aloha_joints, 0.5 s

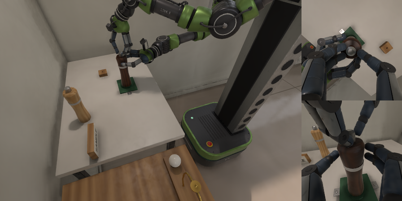R joints -4 -5 90 91 -28 -1, 656 -158 166, 99 -13 -9, -13 -99 0, 53, tips 0 -36 145, 12 35 147, -12 35 147. L joints -36 41 66 -2 -64 163, 660 -162 212, 18 16 -97, 66 -75 0, 23, tips 0 20 145, 12 -19 147, -12 -19 146. Torso joints 669. Base. Camera 724 511 564, -20 -66 -73, -95 32 -3
[-0.636, 0.707, 1.150, -0.043, -1.126, 2.844, 0.18, 0.000, 0.020, 0.145, 0.012, -0.019, 0.147, -0.012, -0.019, 0.146, -0.069, -0.081, 1.564, 1.593, -0.497, -0.009, 0.42, 0.000, -0.036, 0.145, 0.012, 0.035, 0.147, -0.012, 0.035, 0.147, 0.669, 0.000, 0.000, 0.000]

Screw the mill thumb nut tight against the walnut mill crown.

[-0.638, 0.706, 1.151, -0.049, -1.123, 2.840, 0.12, 0.000, 0.017, 0.145, 0.012, -0.015, 0.147, -0.012, -0.016, 0.146, -0.069, -0.079, 1.557, 1.616, -0.499, -0.035, 0.26, 0.000, -0.031, 0.145, 0.012, 0.030, 0.147, -0.012, 0.030, 0.147, 0.669, 0.000, 0.000, 0.000]
